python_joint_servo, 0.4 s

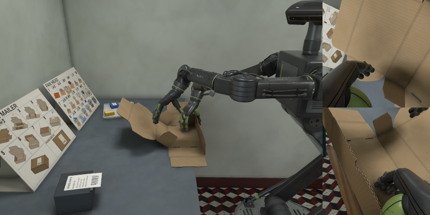R joints 56 38 -63 96 64 -65 14, 503 -106 23, -16 4 -99, 78 62 -10, 77, tips 16 0 125, 21 92 126, 4 92 124, -12 90 122, -28 91 108. L joints 90 8 -90 61 58 -84 36, 622 70 137, -12 42 -90, -97 16 20, 96, tips 15 18 120, 21 -112 121, 4 -112 122, -13 -113 118, -27 -106 101. Torso joints 380. Base. Camera 610 1115 605, 5 -93 -36, -100 -4 -2
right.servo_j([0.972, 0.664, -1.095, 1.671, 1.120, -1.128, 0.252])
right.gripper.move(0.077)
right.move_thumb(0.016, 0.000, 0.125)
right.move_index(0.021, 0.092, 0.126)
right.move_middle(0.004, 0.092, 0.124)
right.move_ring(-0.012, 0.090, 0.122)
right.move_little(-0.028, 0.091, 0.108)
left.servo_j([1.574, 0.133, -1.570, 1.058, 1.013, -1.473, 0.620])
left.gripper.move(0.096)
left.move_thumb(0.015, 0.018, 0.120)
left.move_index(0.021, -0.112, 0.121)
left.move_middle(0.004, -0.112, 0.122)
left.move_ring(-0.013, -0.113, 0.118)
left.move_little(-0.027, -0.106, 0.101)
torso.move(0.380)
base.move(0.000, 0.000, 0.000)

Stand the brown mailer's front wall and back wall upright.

right.servo_j([0.969, 0.650, -1.107, 1.633, 1.138, -1.142, 0.234])
right.gripper.move(0.076)
right.move_thumb(0.015, 0.001, 0.125)
right.move_index(0.021, 0.092, 0.125)
right.move_middle(0.004, 0.092, 0.125)
right.move_ring(-0.012, 0.089, 0.122)
left.servo_j([1.539, 0.008, -1.586, 0.818, 1.004, -1.569, 0.684])
left.move_index(0.022, -0.112, 0.120)
left.move_middle(0.004, -0.113, 0.122)
left.move_little(-0.027, -0.108, 0.099)
base.move(0.000, 0.000, -0.001)
